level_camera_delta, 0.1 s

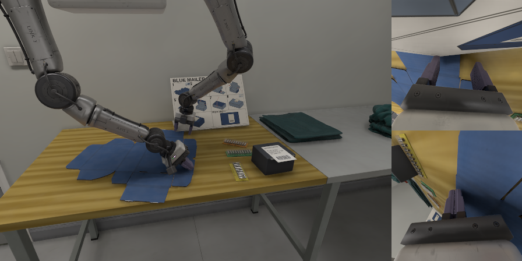R -28 462 724, 68 71 17, -70 70 -13, 0. L -69 451 1048, -17 98 9, 96 19 -18, 66. Base. Camera 480, 0 40 92, 100 1 0

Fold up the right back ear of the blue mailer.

R499503497500500501505 L493505507501499500501 B500500500
